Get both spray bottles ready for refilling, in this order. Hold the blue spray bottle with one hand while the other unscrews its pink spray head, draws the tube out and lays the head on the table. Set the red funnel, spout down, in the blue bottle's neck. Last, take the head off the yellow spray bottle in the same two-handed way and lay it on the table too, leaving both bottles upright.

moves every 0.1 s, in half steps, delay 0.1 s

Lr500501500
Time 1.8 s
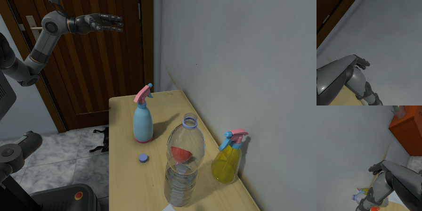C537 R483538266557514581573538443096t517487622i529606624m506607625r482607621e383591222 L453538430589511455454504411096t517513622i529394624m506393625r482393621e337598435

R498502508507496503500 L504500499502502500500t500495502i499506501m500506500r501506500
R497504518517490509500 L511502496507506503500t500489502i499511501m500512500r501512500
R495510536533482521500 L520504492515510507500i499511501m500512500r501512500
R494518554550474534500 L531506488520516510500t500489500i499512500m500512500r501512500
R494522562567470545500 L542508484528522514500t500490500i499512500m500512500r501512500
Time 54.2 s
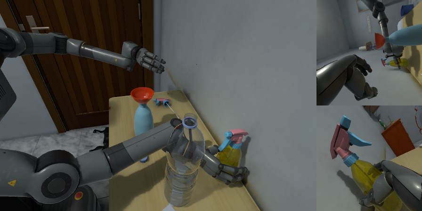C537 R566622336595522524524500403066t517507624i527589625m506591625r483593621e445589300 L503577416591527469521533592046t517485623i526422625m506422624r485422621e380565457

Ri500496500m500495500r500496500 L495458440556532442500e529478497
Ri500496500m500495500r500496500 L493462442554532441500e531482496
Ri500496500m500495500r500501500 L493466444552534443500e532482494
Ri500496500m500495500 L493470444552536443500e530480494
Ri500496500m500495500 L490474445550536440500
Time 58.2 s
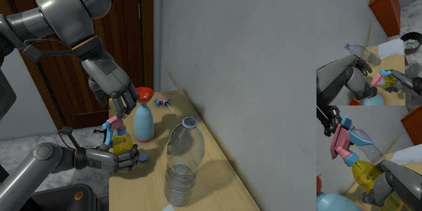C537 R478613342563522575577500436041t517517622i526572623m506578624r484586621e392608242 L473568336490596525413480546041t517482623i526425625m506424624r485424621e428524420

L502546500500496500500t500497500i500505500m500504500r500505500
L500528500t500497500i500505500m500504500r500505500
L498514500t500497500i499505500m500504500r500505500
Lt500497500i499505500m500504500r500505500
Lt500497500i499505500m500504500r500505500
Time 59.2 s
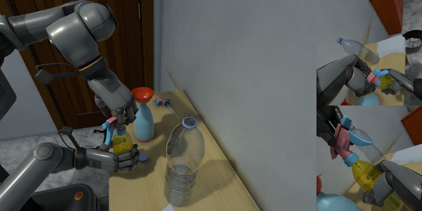C537 R478613342563522575576500436041t517517622i526572623m506578624r484586621e392608242 L474578336489596524411480542018t517471623i525438625m506437624r486440621e429528419

L502500500500466500500t500496500m500504500r500505500
L504500499500452500500t500501500i500499500m500502500r500500499
Ri498471491m500478492r500490499 L506500499502434500500t502479493i499510497m500505498r500504498
Rr500490499 L508500502502418502500t507457479i498521491m500509495r501507497
Rr500490499 L509500504500406502500t511444464i498529485m500514493r501511496
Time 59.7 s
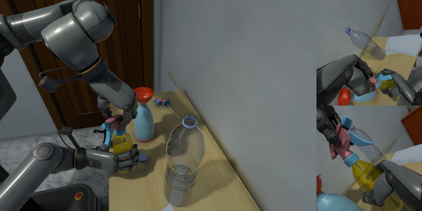C537 R477614343563522575577500436041t516517622i526572623m506578624r484586621e392608242 L475578336481596519402480507018t515473624i525439624m506439625r486438622e431525414

Rt508549481r499490499 L507502505500396502500i498520489m500516492r501515494e511482443
Rm500478492r499490499e506502503 L505502507500392502500t516445465m500519491e502458437
Rr499490499 L502502509499390504500t516447466i498520490e498452438
Rr499491499 L502502511499390504500i498524487r501511496e493454442
Rr499491499 L502502513499392504500i498526486e495470452
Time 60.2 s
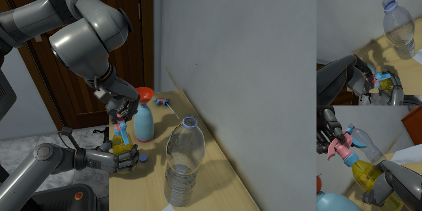C537 R477614342562522575577500436041t516517622i526571623m506577624r484586621e393608241 L477578337474597496436480425010t515468623i524445622m506439624r486439621e432517399

Rr499491499 L500502512500394502500e499488465
Rr499491499 L496502511500394502500e502500478
Rr499491499 L494502511499394504500e503506493
Rr499491499 L492502509497394504500e506514511
Rr499491499 L491502506498396502500
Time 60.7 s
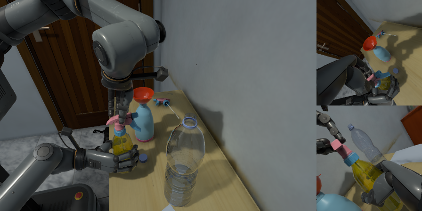C537 R478614342563522575577500436041t517517622i526572623m506577624r484585621e393608241 L477578340490597476528480406009t517468623i524444622m506440624r486441620e432513391

Rr499491499 L489502504498402502500
Rr499491499 L489504502498422502500
Rr499491499 L494502501498446502500i498527484r500506498
Rr499491499 L496502499498472502500
Rr499491499
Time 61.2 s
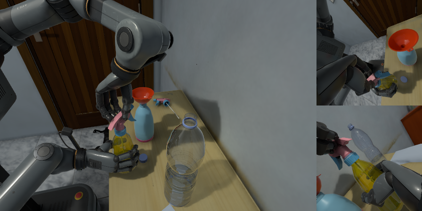C537 R478614342563522575577500436041t518517622i526572623m506577624r484585621e393608241 L476577341509597476586480454009t517468623i524444622m506441624r486442620e432516398

Rr499491499 L500504498496500499500
Rr499491499
Rr499491499 Lt508457477i498521489m500512494r500504499
Rm500477492r499491499 L500502498t502484495i499508497m500504498r500501500
Rr499491499 L498500498t500501500i500499500m500499500r500499500
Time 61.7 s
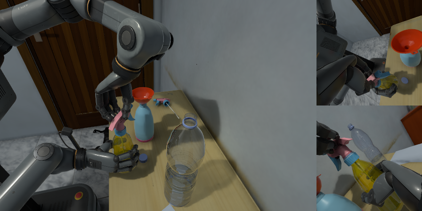C537 R478614342563522575577500436041t518517622i526572623m506577624r484585620e393608241 L476578341510597476588481458010t517468623i524444622m506440624r486442620e432516399

Rr499491499 L498500498t500501500m500499500r500498500
Rr499491499 L500496498t500501500i500498500m500498500r500497500
Rr499491499 L500480498t500501499i500498500m500498500r500497500
Rt505549481r499491499 L500462498498504500500t500505499i501494501m500494500r499494500
Rr499491499 L500448500500514500500t500511500i501485502m500489500r499489500
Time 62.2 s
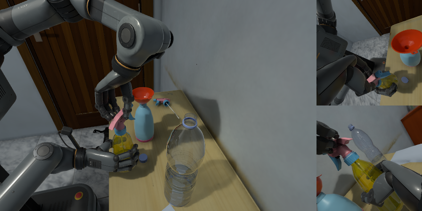C537 R478613342563522575577500436041t519517622i526572623m506577624r484585620e393608241 L476576341510596475588480457016t517472624i525441623m506438624r486439620e432515399

Rr499491499 L502446498500528498500t500513500i502481502m500486500r499487501
Rr499491499 L507462495500558498500t500509500i501486501r499488500
Rr499491499 L509482494500588500500t500504500i500495500e489468453
Rr499491499 L508496491500604500500r500497500e484460456
Rr499491499 L506498489500610498500e478456467
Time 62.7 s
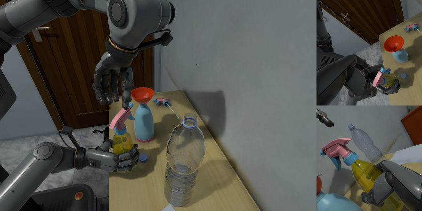C537 R478614343563522575577500436041t518517622i526572623m506577624r484585620e393608241 L477565340499596473562479425045t517484623i526422625m506423624r485424621e430509392

Rr499491499 L504500489500612498500e479462482
Rr499491499 L502500490500612500500t500499500e480468500
Rr499491499 L498500487498614500500e481470517
Rr499491499 L496500489498612500500
Rr499491499 L494500489498612498500
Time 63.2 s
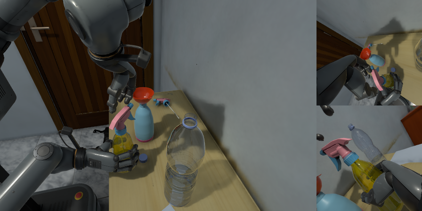C537 R478614342563522575577500436041t518517622i526572623m506577624r484585620e393608241 L477565337475596490456479412044t517484623i526423624m506423624r485423621e424499391

Rr499491499 L492500490498614498500
Rm500477491r499491499 L489498492500614500500
Rt505549481r499491499 L489498494500610500500
Rr499491499 L487500495498610500500
Rr499491499 L486500499498604500500
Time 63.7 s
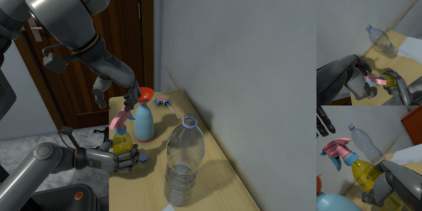C537 R478613342563522575577500436041t518517622i526572623m506577624r484585620e393608241 L475565336479596517402479495044t517483623i526423624m506423624r485423621e421499408

Rt505549482i498472492r499491499 L489500502498580500500
Rr499491499 L493500503498554500500
Rr499491499 L498500500500528500500
Rr499491499
Rr499491499
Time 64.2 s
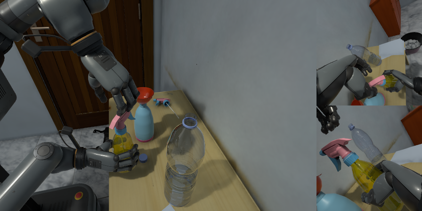C537 R478613342563522575577500436041t517517622i526572623m506577624r484585620e393608241 L474565336492596526414480548044t517483623i526423624m506423624r485423621e421504417

Rr499491499
Rr499491499 L500502502t500497500i500502500m500503500r500503500
Rt505549482r499491499 L503512507t500495500i500505500m500505500r500505500
Rr499491499 L508524514
Rr499491499 L510542514500502500500t500496500i500504500m500505500r500505500
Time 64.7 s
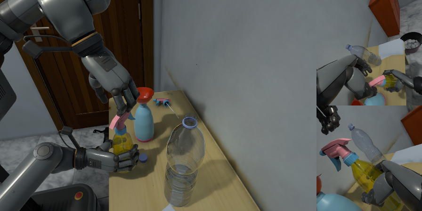C537 R478613342563522575577500436041t517517622i526572623m506577624r484585620e393608241 L474567337491596525414480547038t517480623i526426624m506426624r485427621e421505418

Rr499491499 L508554512t500497500i500504500m500505500r500505500
Rr499491499 L505550507t500497500i500504500m500505500r500505500
Rr499491499 L500534502t500497500i500504500m500505500r500505500
Rr499491499 L498518500t500497500i500504500m500505500r500505500
Rr498491499 Lt500497500i500504500m500505500r500505500
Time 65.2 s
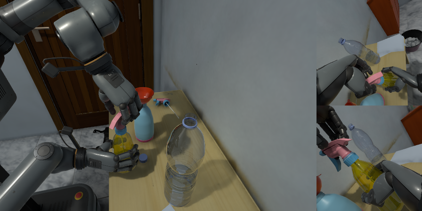C537 R478614342563522575577500436041t517517622i526572623m506577624r484585620e393608241 L476578339491596526415479548027t517476623i525432624m506433624r486434621e423510419

Rr498491499 Lt500496500i500504500m500505500r500505500
Rr498491499 Lt500496500i500504500m500505500r500505500
Rr498491499 Lt500496500i500504500m500505500r500505500
Rr498491499 L500498500500498500500t500496500i500504500m500501500r500505500
Rr498491499 L500498500500482500500t500496500i500504500m500499500r500506500e498486489
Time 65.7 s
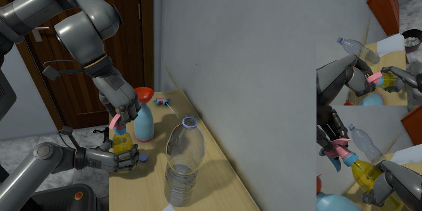C537 R478613342563522575577500436041t516517622i526572623m506577624r484585620e393608241 L476578339491596526415480548017t517471623i525437625m506439625r486440621e423510418

Rr498491499 L500500502500462502500t500501500i500505500r500500499
Rr498491499 L500500502500436502500t501490497i500505498m500504498r500503499
Rr498491499 L500500502500412500500t503468487i499516493m500511496r500506498
Rr498491499 L500500502502398500500t507452472i498525486m500516492r501508497
Rr498491499 L500500502502394500500t508449467i498529484m500516492r501509496e511482433
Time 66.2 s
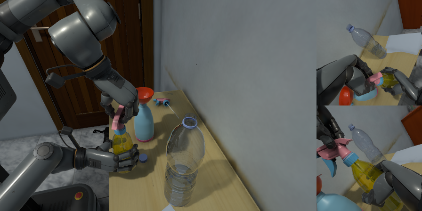C537 R478613342563522575577500436041t516517622i526572623m506577624r484585620e393608241 L475578339479596516402479495011t517468623i525441624m506441624r487443621e424504408

Rr498491499 L498500502502394500500i498530484m500517492r501509496
Rr498491499 L498498502502394500500
Rr498491499 L496500501502394502500
Rr498491499 L496500501500394502500m500517491
Rr498491499 L496500499500394502500
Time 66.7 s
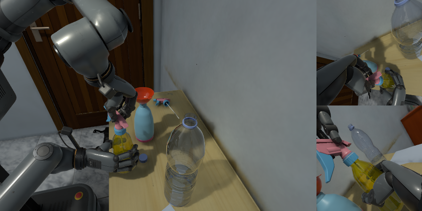C537 R478613342563522575577500436041t516517622i526572623m506577624r484585620e393608241 L475578339475597492451480415009t517467623i525440624m506441624r487443621e428505394

Rr498491499 L496500499500392502500
Rr498491499 L496500499500392502500e513524486
Rr498491499 L496500497500392502500
Rr498491499 L496498497498394502500
Rt506549482r498491499 L496500497498394502500
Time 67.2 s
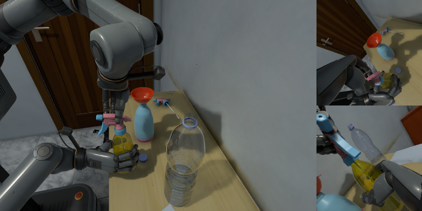C537 R478613342563522575577500436041t517517622i526572623m506577624r484585620e393608241 L475578339492597476537481409009t517467623i525440624m506441624r487443621e431511391

Rm500477490r498491499 L498500498498392500500
Rr498491499 L499498496498394500500e496504540
Rr498491499 L499498496498394500500
Rr498491499 L499498494498392500500
Rr498491499 L501498496498392500500
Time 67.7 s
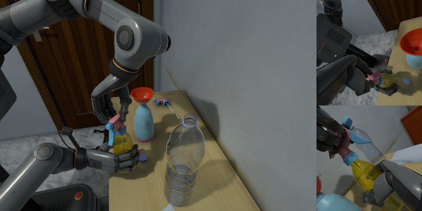C537 R478613342562522575577501436041t517517622i526572623m506577624r484585620e393608241 L475578338518597482598480491009t517467623i525440624m506441624r487443621e430513403

Rr498491499 L503498496498394498500
Rr498491499 L503498496498392498500e469470553
Rr498491499 L503498496498392498500
Rr498491499 L503498496498392498500
Rr498491499 L502500498498392498500
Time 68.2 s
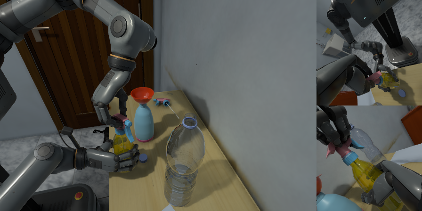C537 R478613342562522575577501436041t517517622i526572623m506577624r484585620e393608241 L475578338525597506560479577009t517467623i525440624m506442624r487443621e423506415

Rr498491499 L504500499500394498500e455436500
Rr498491499 L504498499500398498500
Rr498491499 L502494498500412498500
Rr498491499 L500490500500434498500
Rr498491499 L500488502500462500500
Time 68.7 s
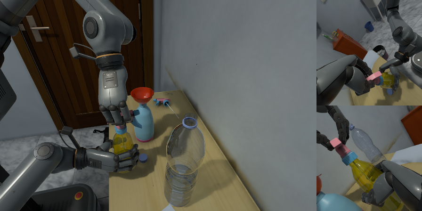C537 R478613342563522575577500436041t517517622i526572623m506577624r484585620e393608241 L476577338512596524476479595009t517466622i525440624m506441624r487443621e412489409

Rr498491499 L500488500
Rr498491499 L500492500500498500500
Rr498491499
Rr497491499
Rr497491499
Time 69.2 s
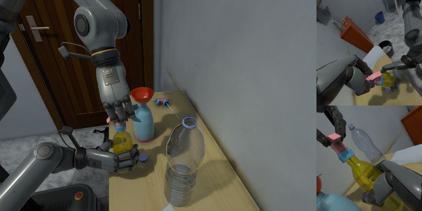C537 R478613342563522575577500436041t517517622i526572623m506577624r484585620e393608241 L476575339509596525466479592009t517466622i525440624m506441624r487443621e410487408

Rr497491499 L500498500t508452469i497531483m500518491
Rr497491499 L500490502
Rr497491499 L500476502498504500500
Rr497491499 L498452500496518499500
Rr497491499 L498434500494534499500
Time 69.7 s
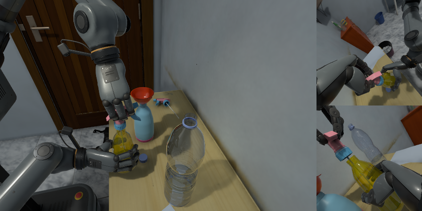C537 R478613342563522575577500436041t517517622i526572623m506577624r484585620e393608241 L476571339510597524468480593009t517466622i525440624m506441624r487443621e409487410

Rr497491499 L500420502490550498500
Rr497491499 L499412504486562499500
Rr497491499 L501406504485570501500
Rr497491499 L502408502487570502500
Rr497491499 L500410500491568502500
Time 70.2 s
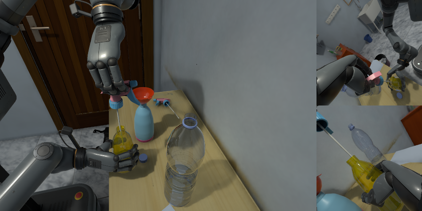C537 R478613343563522575577500436041t517517622i526572623m506577624r484585620e393608241 L476551339519598508514489598009t517466622i525440624m506441624r487443621e411494419

Rr497491499 L500416500495564503500
Rr497491499 L498436498498548502500
Rr497491499 L498458498500532502500
Rr497491499 L498480500502516500500t508453469m500519489e508496477
Rt505549483r497491499 L500494500500506500500e500494490
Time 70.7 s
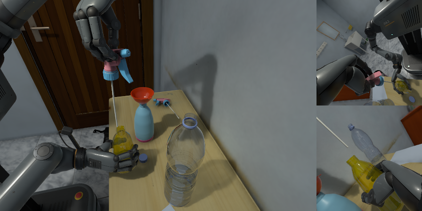C537 R478614342563522575576500436041t517517622i526572623m506577624r484585620e393608241 L476532338518598494559494580009t517466622i525440624m506441625r487443621e418497412

Rr497491499 L500498500500500500500
Rr497491499
Rt505547484i499475493m500479491r497492499 L498502502502500500500t507455472i498529484m500517490
R508500502t504540489i499479495m500481493r497493499 L491508513504506501500t506460478i498526487m500515492r501508497
R517500505500502498500t503533493i500483497m500483494r497494500 L482516529506512499500t505466483i498522490m500513493r500507497
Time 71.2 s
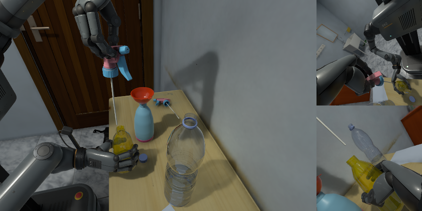C537 R478614342563522575577500436041t517517622i526571623m506577624r484585620e393608242 L475531339517598495562493578009t517466622i525440624m506441624r487443621e418496411

R532498512502506498500t502526497i501487499m500485495r496495500 L471528554511522498500t503472488i499518492m500511494r500506498
R544498517504508499500t502520499i501490499m500488496r497496500 L459540576515534499500t502479493i499514495m500509496r500505498
R557500519502510498500t502516499i501492499m500490497r498497500 L454550593517542497500t501484495i499511496m500508496r500504498
R569502521502510498500t502516499i501493499m500491498r498498500 L454558601517546497500t501485496i499510497m500507497r500503499
R575502523502510500500t501516499i501494499r498499500 L459562606515550495500t500486496m500506497e465508556
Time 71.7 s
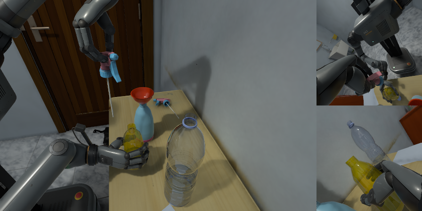C537 R490614346568519571572500431047t517512623i526573624m506577624r484585620e401612252 L466541357519598501581484557011t518468623i525440624m506442624r487444621e412498423

R577502523500510500500t501515499i501494499m500491498r498499500 L465566609514554492500t500486496i499509497r500501499e461510556
R577502523500510500500t501513500i501493500m500491498r498499500 L475568609511556488500t500487496i499508497r500502499e461516556
R577504521500510500500i501493500m500492498r498498500 L487572608509558483500e456520557
R575506521500510502500t501512500i501493499r498498500 L498576606508560479500t500488497m500505498r500501500e453524556
R576508517500508502500i501493499r498499500 L506580605505560474500i500507498e446528557
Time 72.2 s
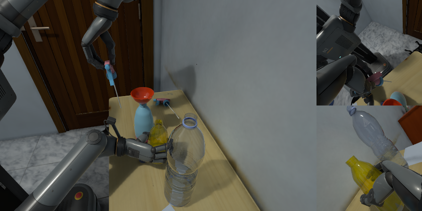C537 R509615352573518565566501425049t517511623i526574625m506578624r484586620e411613263 L459558383529596499595471514011t518469623i525440624m506442624r487444621e403501436

R579506513500508500500i501493499r498499500 L515584603504558468500
R578504509500510500500i501494499r498499500 L522584600503558464500r500502499
R579502503500512500500i501494499r498499500 L526586597503558462500
R580500497498512500500i501494499r498499500 L529588595504558460500
R579498493498514502500i501494500r498499500 L531592592504556456500
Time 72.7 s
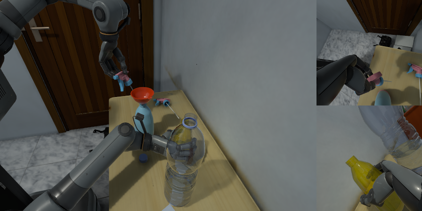C537 R533616355580518558559501419049t517511623i526574624m506578624r484586620e426609279 L465583413553582478571443459011t517469624i525440625m506442624r487444621e382513453

R576496486500516502500i501494500r498499500 L530592585504552456500
R572496477500522500500i501494500r498499500e545466543 L520588567503542462500
R569498470500526500500i501493499r498499500 L504584544504532470500
R560498463500526500500i501493499r498499500 L486576510502518480500e487516506
R550502461500526502500i501493499r498499500 L470566478500508490500
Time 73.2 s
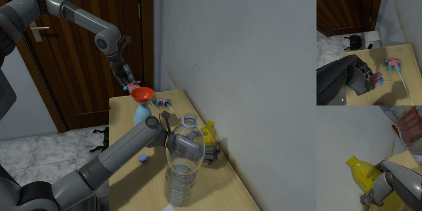C537 R553616350589519542543501410049t517511623i526574624m506578624r484586620e437600291 L470606430563564457528429436011t517469624i525441625m506442624r487443621e371522458

R540506461500522502500i501494499r498499500 L462554452
R529512467500516500500i501494499r498499500 L459550439
R521518476500512500500i501494499r498499500 L462550434
R515520485i501494500r498499500 L468550435
R510518492i501494500r498499500 L477546441
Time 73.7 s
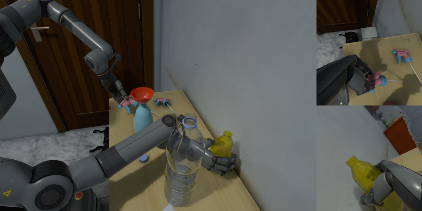C537 R562619341594519528528501404049t517511623i526574624m506578624r484586620e442593298 L461621415565562455525428436011t517469624i525441625m506442625r487443621e377524458

R505514497i501494500r498499500 L485538452
R502508500i501493499r498499500 L492524468502500502500
R500504500i501493499r498499500 L495514483
R498504500500502502500i501493499r498499500 L498506491500500502500t502489497r500501500
Ri501494499r498499500
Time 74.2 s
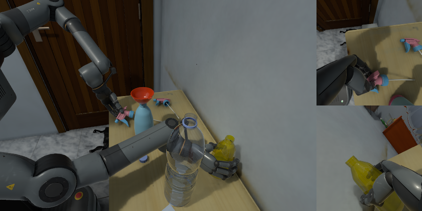C537 R563622340594519528528501404049t517511623i526574624m506578624r484587620e443592300 L458628406564562456525428435011t516469623i525441624m506441625r487444621e385527457

Ri501494499m500492498r498499500
Ri501494499r498499500
R500500500i501494500r498499500
Ri501494500r498499500
R500500500500500500500i501494500r498499500
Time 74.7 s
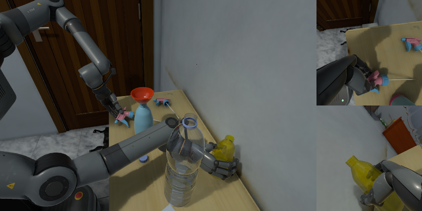C537 R563622340594519527527500404049t517511623i526574624m506578624r484587621e443592300 L458629406564562455525428436011t516469623i525441625m506441625r487445621e385527457

Ri501493499r498499500
Ri501493499r498499500
Ri501493499r498499500
Ri501493499r498499500
Ri501494499r498499500
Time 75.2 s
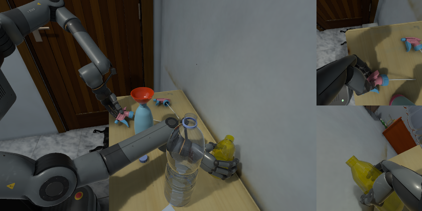C537 R563622340594519527527500404049t517511623i526574624m506578624r484587621e443592300 L458629406564562455525428436011t516469623i525441625m506441625r487445621e385527457

Rt500512500i501494500r498499500 Li500506498r500501500
Rt500506500i500497500m500496499r499500500 L500500500500500500500t501495499i500503499m500503499
R500502498t500499500i500500501m500500501 L500500502t500501500i500499500m500499500r500499500
R500504498502500500500i500501500m500501500r500501500
Rt500499500i500501500m500502500r500502500 Lt500502500i500498500m500498500r500497500
Rt500499500i500501499m500502499r500503500 Lt500502500i500498500m500498500r500497500
Rt500498500i500502499m500503499r500504500 L502500500t500503500i500497500m500497500r500496500
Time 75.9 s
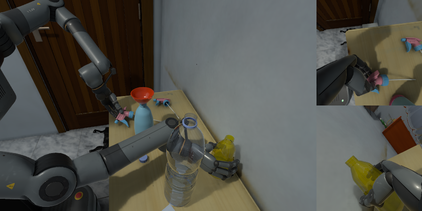C537 R563622340594519527527501404055t517507623i526577625m506581624r484589621e443592300 L457629406564562455525428436016t516471624i525438625m506439625r486442621e385527457

Rt500492500i501514500m500510500r499508500 Lt500508500i501491500m500490500r499488500
Rt500486500i502523500m500515501r499513500 Lt500508500i501490500m500489499r499485500
R500498500t500480497i502522500m500518500r499515500
Rt500485498i501514500m500518500
Rt500493499i501509499 Lt501501500
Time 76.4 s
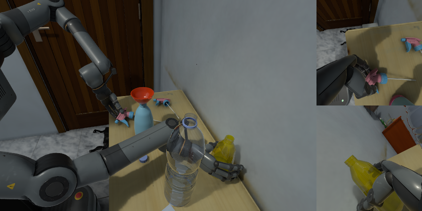C537 R563622340594519527527501404096t517488622i529602624m506601625r482606621e443592300 L458629406564563455525428436035t516479624i526428625m506427624r485427621e385527457

Li500499500
Rt500502501
hold
hold
R500498500 L497498504
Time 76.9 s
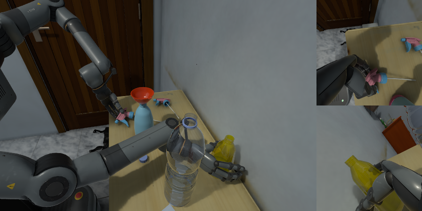C537 R563622340594519527527501404096t517487622i529605624m506607625r482607621e443592300 L458629406564562455525428436037t517480624i526427625m506427624r485427621e385527457

L497498507
L498498510
L498498512
L497498514
L493494513
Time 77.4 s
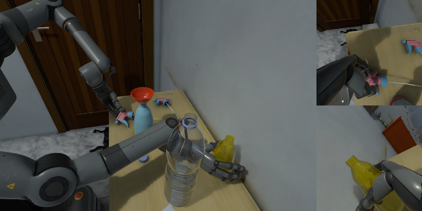C537 R563622340594519527527501404096t517487622i529605624m506607625r482607621e443592300 L457628409564562455525428436037t517480624i526427625m506427624r485427621e382526457

L487488516
L480476519
L475464522
L473448521
R500498500 L473432523
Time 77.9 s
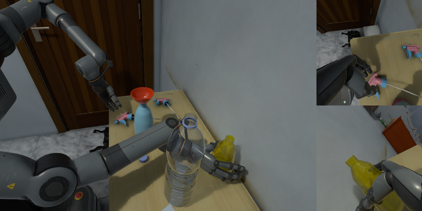C537 R563622340594519527527501404096t517487622i529605624m506607625r482607621e443592300 L452622414564563455526428436037t517480624i526427625m506427624r485427621e372524459

R498490500 L481420527
R496480499 L492416531
R498468500498500500500 L505420536
R500452500496502499500 L517426538
R502436500498506502500 L520442532
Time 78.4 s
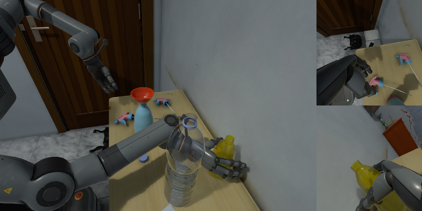C537 R563615340595519526527500404096t517487622i529605624m506607625r482607621e442593298 L450599423564563455526428436037t517480624i526427625m506427624r485427621e349522457

R504420503501508504500 L514460523
R503408505507504503500e511488494 L508478514500500498500
R498400508516500503500e512490490
R489396514518494501500e506496489 L502498500
R479400523515488499500e500504488
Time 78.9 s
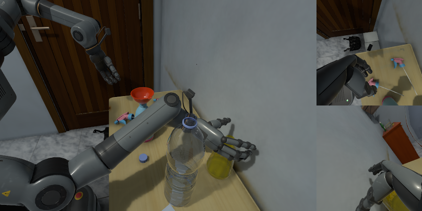C537 R562590342594520526525510404096t517487622i529605624m506607625r482607621e444591296 L452593426564562455525428436037t517480624i526427625m506427624r485427621e347522456

R467406522509484494500e495512483
R455410520506482489500e490516478
R444414518503482486500e489518473
R438414515499482485500
R435418510497482485500
